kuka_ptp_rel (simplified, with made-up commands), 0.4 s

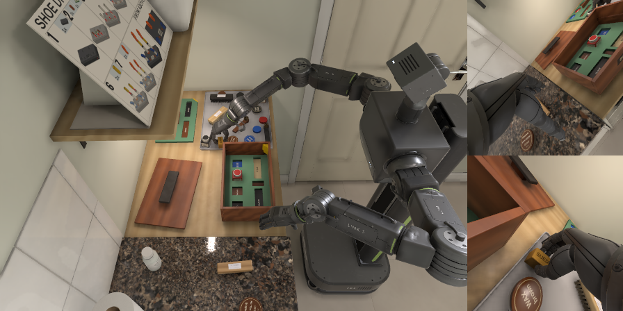R joints 87 37 -101 72 69 -45 38, 680 -204 32, 0 0 -100, 99 15 0, 22, tips 12 22 104, 20 56 105, 5 56 105, -8 34 56, -18 33 50. L joints -15 118 17 124 91 -43 36, 468 284 191, 0 0 -100, -97 25 0, 81, tips 13 10 103, 18 -89 104, 3 -90 105, -11 -90 102, -24 -88 86. Torso joints 732. Base. Camera 576 732 1088, 3 -63 -78, -100 -1 -3

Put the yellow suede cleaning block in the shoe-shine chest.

R: PTP_REL {A1 1.20, A2 0.44, A3 0.44, A4 1.09, A5 0.48, A6 -1.45, A7 -0.03}
R: GRIP(4.8)
R: SET_thumb({thumb_x 1.9, thumb_y 17.5, thumb_z -4.9})
R: SET_index({index_x -0.8, index_y -3.7, index_z -1.9})
R: SET_middle({middle_x 0.0, middle_y -7.2, middle_z -3.0})
R: SET_ring({ring_x 0.0, ring_y 0.0, ring_z -2.1})
R: SET_little({little_x -0.1, little_y 0.0, little_z -2.1})
L: PTP_REL {A1 0.05, A2 -0.04, A3 -0.03, A4 0.02, A5 -0.01, A6 -0.02, A7 -0.01}
